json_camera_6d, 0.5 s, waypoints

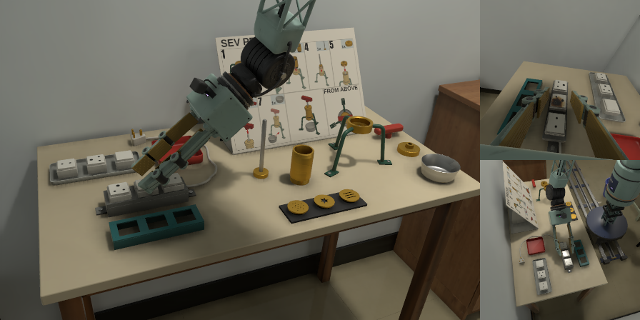R -193 26 931, -74 67 6, -38 -49 79, 60. Camera 589, 4 -85 -52
{"arm": {"position": [-0.193, 0.026, 0.931], "rotation": [-0.558, -0.556, -0.616, -0.379, -0.489, 0.785], "gripper": 0.060}}

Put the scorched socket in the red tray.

{"arm": {"position": [-0.193, 0.038, 0.936], "rotation": [-0.560, -0.553, -0.617, -0.373, -0.498, 0.783], "gripper": 0.060}}
